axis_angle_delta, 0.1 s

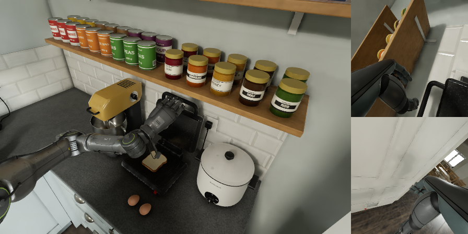R 689 -496 526, 1 0 -100, 100 0 1, 114, tips 18 -13 147, 25 124 148, 5 125 149, -15 125 145, -33 123 122. L 604 650 393, 51 83 -21, -59 15 -79, 52, tips 18 -21 148, 25 -91 149, 5 -90 149, -15 -92 145, -33 -94 130. Camera 453 -6 865, 18 78 -60, 98 -19 5

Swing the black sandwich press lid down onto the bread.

left position: 1.7 3.9 -0.8; rotation: -0.94 -0.21 0.25 22.7; gripper: 5.1; thumb: 0.0 -0.1 0.0; index: 0.0 0.0 0.0; middle: 0.0 -0.1 0.0; ring: 0.0 0.0 0.0; little: 0.0 0.0 0.0
